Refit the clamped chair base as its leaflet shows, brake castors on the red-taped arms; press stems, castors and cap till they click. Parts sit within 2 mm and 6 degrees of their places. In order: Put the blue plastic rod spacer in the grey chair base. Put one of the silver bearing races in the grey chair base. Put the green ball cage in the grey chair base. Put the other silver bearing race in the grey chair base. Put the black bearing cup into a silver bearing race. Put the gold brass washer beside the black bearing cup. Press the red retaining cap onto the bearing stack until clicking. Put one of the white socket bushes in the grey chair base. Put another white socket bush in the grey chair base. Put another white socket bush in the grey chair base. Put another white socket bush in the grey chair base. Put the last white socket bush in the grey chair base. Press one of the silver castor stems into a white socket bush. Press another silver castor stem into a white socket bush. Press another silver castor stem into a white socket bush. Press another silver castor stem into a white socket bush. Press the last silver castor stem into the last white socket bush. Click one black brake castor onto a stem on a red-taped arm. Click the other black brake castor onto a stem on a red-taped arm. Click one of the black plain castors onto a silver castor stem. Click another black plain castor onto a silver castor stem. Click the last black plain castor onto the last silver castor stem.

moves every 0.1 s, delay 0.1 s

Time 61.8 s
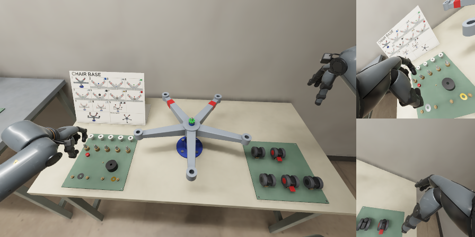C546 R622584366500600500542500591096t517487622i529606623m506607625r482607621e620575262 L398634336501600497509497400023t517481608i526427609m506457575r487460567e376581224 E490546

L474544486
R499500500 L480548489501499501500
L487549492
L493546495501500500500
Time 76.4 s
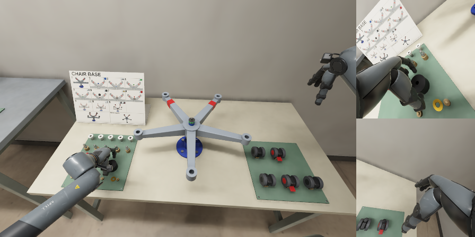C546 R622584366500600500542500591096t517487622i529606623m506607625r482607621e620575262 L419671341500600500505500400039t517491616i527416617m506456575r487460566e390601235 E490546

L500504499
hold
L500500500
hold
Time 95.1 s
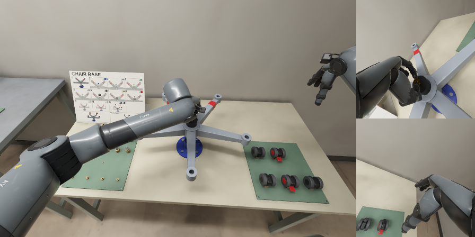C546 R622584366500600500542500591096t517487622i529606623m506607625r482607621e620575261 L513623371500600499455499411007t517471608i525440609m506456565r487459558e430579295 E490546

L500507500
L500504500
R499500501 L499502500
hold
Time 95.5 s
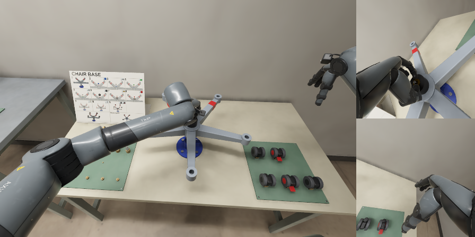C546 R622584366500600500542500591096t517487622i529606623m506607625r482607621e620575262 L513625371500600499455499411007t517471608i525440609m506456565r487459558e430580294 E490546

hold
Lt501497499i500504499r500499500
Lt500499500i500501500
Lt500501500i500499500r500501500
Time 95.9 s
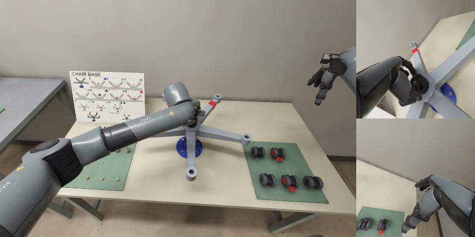C546 R622584366500600500542500591096t517487622i529606623m506607625r482607621e619575262 L513625371500600499455499411007t518471608i525440609m506456565r487458558e430580294 E490546

Lt500502500i500498500r500501500
Lt500503500i500497500
Lt500503500i500496500
L500500500t500507501i501491500m500500502r500500501
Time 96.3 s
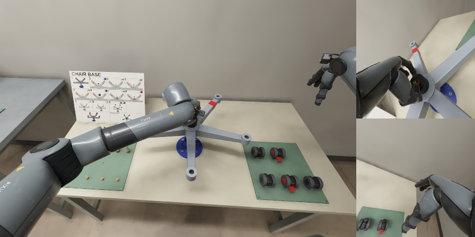C546 R622584366500600500542500591096t517487622i529606623m506607625r482607621e619575262 L513625371500600499455499411011t518474607i525438609m506456565r487459558e430580294 E490546

Lt500508500i501490500m500500505r500500505
Li501491500m500500506r500501506
Lt500505500i501494500m500500506r500501506
Lt499499500i500498500m500500505r500500505
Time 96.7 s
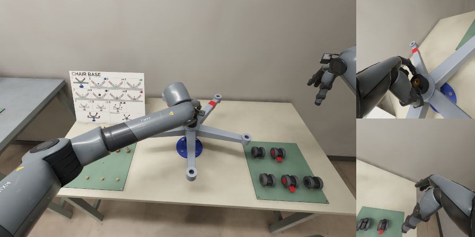C546 R622584366500600500542500591096t517487622i529606623m506607625r482607621e619575262 L513625371500600499455499411023t518481607i526428609m506456571r487460564e430580294 E490546

Lt500498500i500502500r500500502
Lt500495499i500505499m500500499r500499499
Lm500500497r500500497
L500498500i500504499r500500497
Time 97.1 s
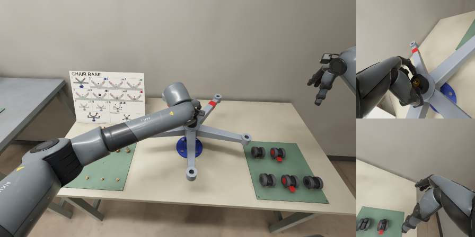C546 R622584366500600500542500591096t517487622i529606623m506607625r482607621e619575262 L513626371500600499455499411018t517478607i526431608m506456572r487459565e430580294 E490546

L500492500t500498500m500500497r500500497
L499486500t500502501i500499501m500500503r500500503
L497485500500499500500t500501501m500500504
L494487501500498500500
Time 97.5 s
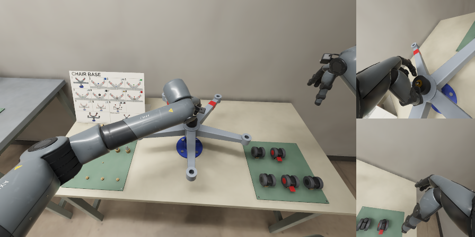C546 R622584366500600500542500591096t517487622i529606623m506607625r482607621e619575262 L512621371500600499456499410017t517478607i526431608m506457573r487460565e429579295 E490546

L485493504500498500500i500499501e489494500
L475498506500497500500
R499499500 L469501507500494500500
L467503508500491500500
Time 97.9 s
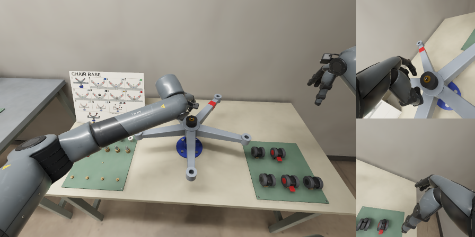C546 R622584366500600500542500591096t517487622i529606623m506607625r482607621e619575262 L503619374500600499461499408018t518478608i526430609m506456575r487460567e423577294 E490546

L469504508500487500500
L470505507500483500500
L467506508500482500500
L462507510500482500500
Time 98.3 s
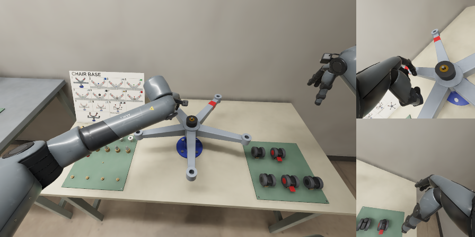C546 R622584366500600500542500591096t517487622i529606623m506607625r482607621e619575262 L489621377501600499483499401018t518478608i526430609m506456575r487460567e418580291 E490546

L456508511500482500500e486501494
L451509510500482501500
L449509508500482501500
L449509507500482500500
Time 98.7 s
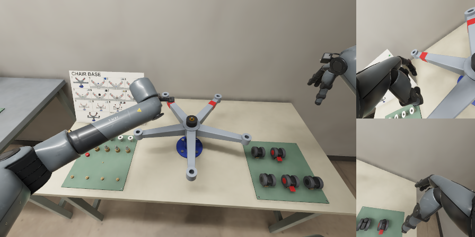C546 R622584366500600500542500591096t517487622i529606623m506607625r482607621e620575262 L468625381500600499511499401018t518478608i526430609m506456575r487460567e412581287 E490546

L449510503500482500500
L450510500500483500500
L450510497500483500500e484502488
L450510494500482501500e483501486
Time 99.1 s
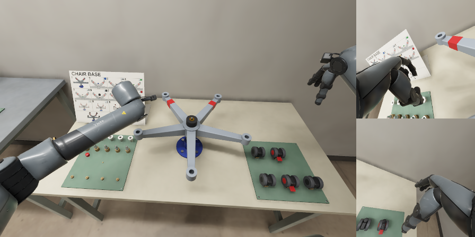C546 R622584366500600500542500591096t517487622i529606623m506607625r482607621e620575262 L446629382501600499536499407018t518478608i526430609m506456575r487460567e405583282 E490546

L450510490500482501500e483503485
L451510487500482500500e484504484
L452509484500482500500e484504482
L453509481500482500500e484503481
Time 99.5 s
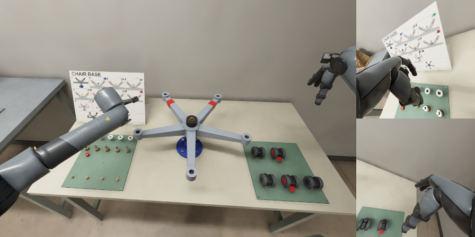C546 R622584366500600500542500591096t517487622i529606623m506607625r482607621e619575262 L425634376501600500561499420018t518478608i526430609m506456575r487460567e398585275 E490546

L454510479500482500500e484503481
L457511478500482501500e486503481
L461512479500482501500
L466512482500482500500
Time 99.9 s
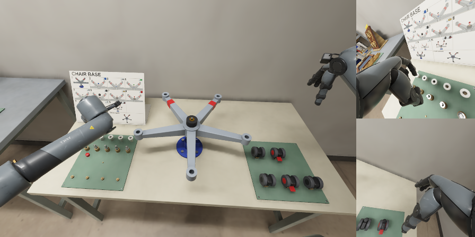C546 R622584366500600500542500591096t517487622i529606623m506607625r482607621e620575262 L406638367500600501580500440018t518478608i526430609m506456575r487460567e392586267 E490546

L471513484499482500500
R501500499 L474515486499483500500
L474522486500484500500
R499500500 L471528485500484501500
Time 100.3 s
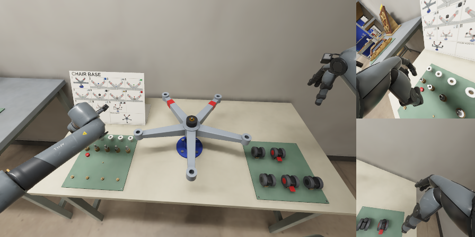C546 R622584366500600500542500591096t517487622i529606623m506607625r482607621e619575261 L393646360501600500593499463018t518478608i526430609m506456575r487460567e392589263 E490546

L474536486500484501500e505509498
L479542489500485500500
L487539493500487500500
L495532497500489500500
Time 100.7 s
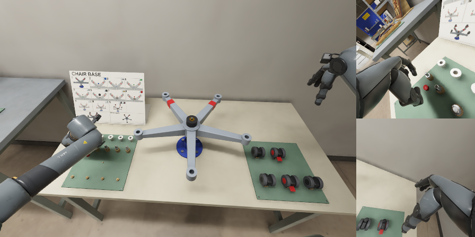C546 R622584366500600500542500591096t517487622i529606623m506607625r482607621e620575262 L384662355501600500599499485018t518478608i526430609m506456575r487460567e396594263 E490546

R501500500 L499522499500493501500
L500514500
L500507500
hold
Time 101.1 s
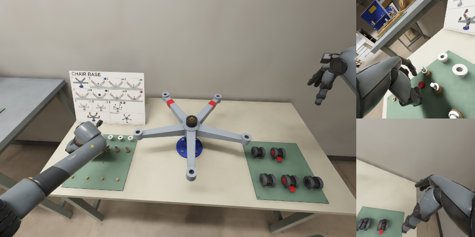C546 R622584366500600500542500591096t517487622i529606623m506607625r482607621e619575262 L384669355500600500600500491018t518478608i526430609m506456575r487460567e400596266 E490546

hold
hold
hold
L500505500
L500509499500499499500
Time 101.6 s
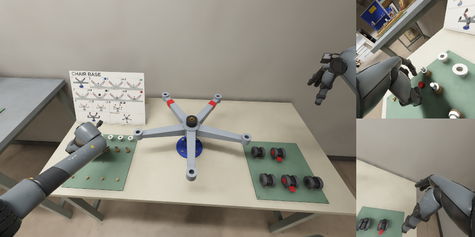C546 R622584366500600500542500591096t517487622i529606623m506607625r482607621e619575262 L384670355500600500600500491018t518478608i526430609m506456575r487460567e400597266 E490546

L500512499
L500512500
L500510500
L501507500
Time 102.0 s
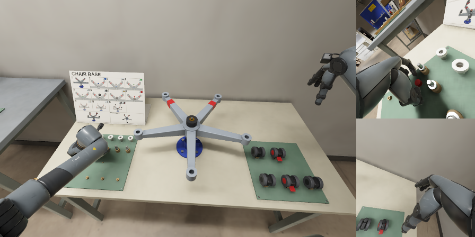C546 R622584366500600500542500591096t517487622i529606623m506607625r482607621e620575262 L384675355501600500600499492018t518478608i526430609m506456575r487460567e403598267 E490546

L500504500
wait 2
L500500500
Lt500497500i500503500
Lt500495500i500505500
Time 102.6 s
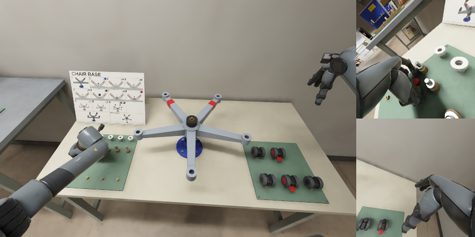C546 R622584366500600500542500591096t517487622i529606623m506607625r482607621e620575262 L384676355501600500600499492018t518478608i526430609m506456575r487460567e403598267 E490546

Li500505500
Li500505500
Lt500498500i500505500
Li500505500
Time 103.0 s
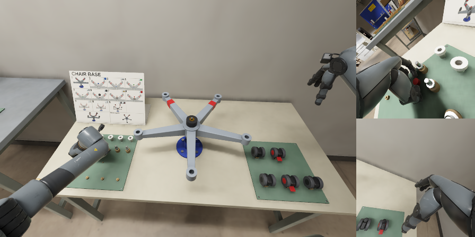C546 R622584366500600500542500591096t517487622i529606623m506607625r482607621e620575262 L384676355501600500600499492010t518473608i525436609m506456575r487460567e403598267 E490546

Lt500498500i500505500
Lt500497500i500505500
Lt500501499i500501499
Lt500499499i500502498m500500499r500500499
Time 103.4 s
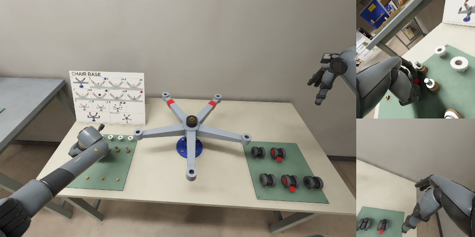C546 R622584366500600500542500591096t517487622i529606623m506607625r482607621e620575262 L384676355501600500600499492006t517471608i525441610m506456575r487460567e403598267 E490546

Lt501496498i500504497m500500497r500500497
hold
Lm500500497r500500497
L500499500t500496499i499505499m500500497r500500497
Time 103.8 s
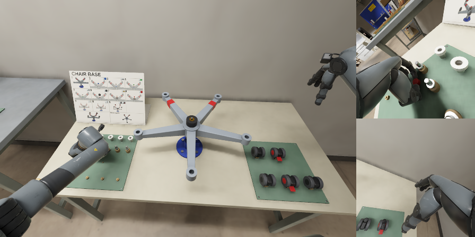C546 R622584366500600500542500591096t517487622i529606623m506607625r482607621e620575262 L384676355501600500600499492006t518471607i525441608m506456572r487460564e403598267 E490546

L500498500m500500497r500500497
L500493500m500500497r500500497
L500487500500501500500
L502480501500503500500i500504497m500500497r500499497e488492496
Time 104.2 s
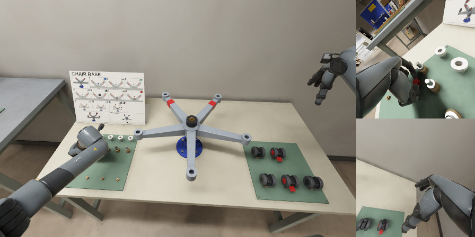C546 R622584366500600500542500591096t517487622i529606623m506607625r482607621e620575262 L384674355500600500600500491005t517471607i525442609m506456569r487460560e402598266 E490546

L506475502500506500500
L515469508500508500500
L524467512500509500500t502496498m500500497r500499498
L529469516500512500500
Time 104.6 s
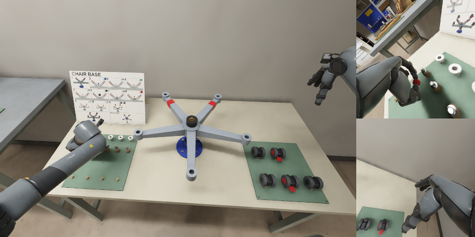C546 R622584366500600500542500591096t517487622i529606623m506607625r482607621e620575262 L389662358500600501598500482005t517471608i525442609m506456566r487459558e398594265 E490546

R501500500 L531476517499514500500
L532481517500516500500m500499499r500499499
R499500500 L532483517500518500500e500492508
L535483519500519500500e503491512
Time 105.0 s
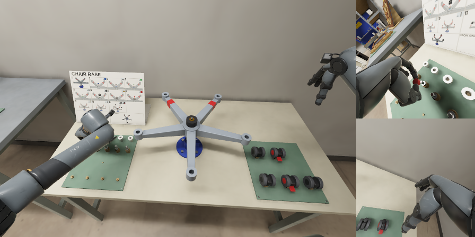C546 R622584366500600500542500591096t517487622i529606623m506607625r482607621e619575262 L402652365500600500592500461005t517470607i525442609m506456563r486457556e398591269 E490546

L541482522500518500500e509493515
L546483523500517500500e513494518
L548483522500517500500
L548483519500517500500
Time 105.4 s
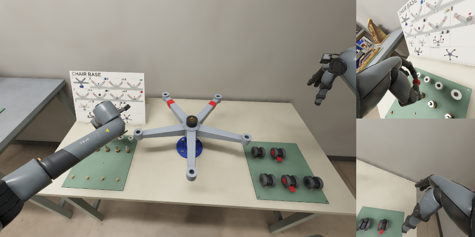C546 R622584366500600500542500591096t517487622i529606623m506607625r482607621e620575262 L420644374500600500578500437005t517470607i525442609m506455563r486457556e403588277 E490546

L549482517500517499500
L550483513500517499500
L551483509501517500500e514492514
L552482506501518500500
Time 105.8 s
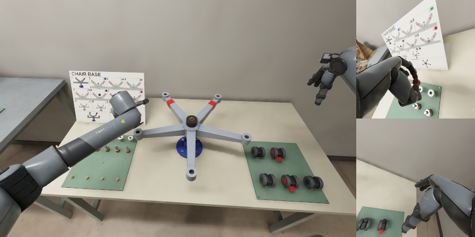C546 R622584366500600500542500591096t517487622i529606623m506607625r482607621e620575262 L442637381500600500559500419005t517470607i525442609m506455563r486457556e410586283 E490546

L552482503500518500500
L552482499500517500500
L552482496500517499500
L552483492500517499500e512493510
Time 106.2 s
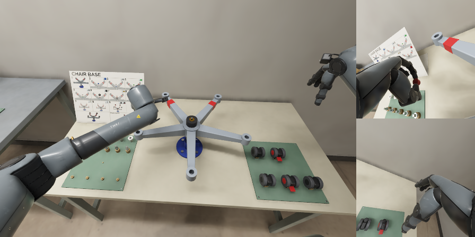C546 R622584366500600500542500591096t517487622i529606623m506607625r482607621e619575262 L465629382500600500536500407005t517470607i525442609m506455563r486457556e417584288 E490546

L551484489500517500500e512492510
L548484489500517500500
L545485489500518500500
L540488489500519500500
